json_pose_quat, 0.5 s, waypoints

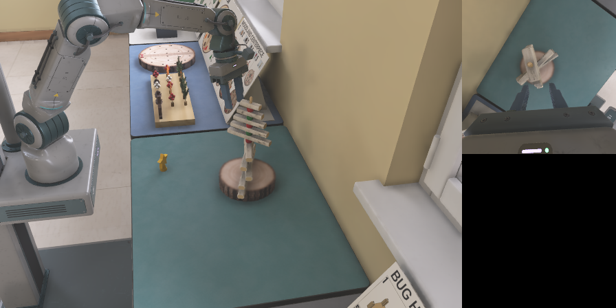R 601 -30 286, 16 -19 -97, -77 -64 0, 42. Camera 384 -1112 910, 15 79 -59, 98 -18 2
{"arm": {"position": [0.601, -0.030, 0.286], "rotation": [0.055, 0.899, -0.420, 0.113], "gripper": 0.042}}

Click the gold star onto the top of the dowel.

{"arm": {"position": [0.518, 0.027, 0.208], "rotation": [0.164, 0.725, -0.643, 0.184]}}
